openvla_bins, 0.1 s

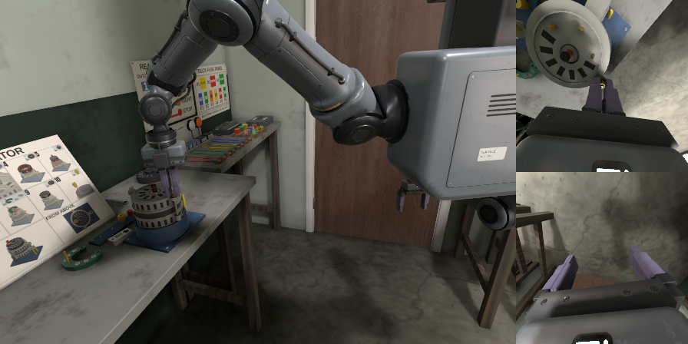R 657 150 1214, 7 92 38, -100 8 -3, 94. L -218 47 723, 7 92 38, 99 -9 5, 9. Base. Camera 1288, -7 -92 -38

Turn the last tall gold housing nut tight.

128 128 128 128 128 128 255 128 128 128 128 128 128 0 128 128 128
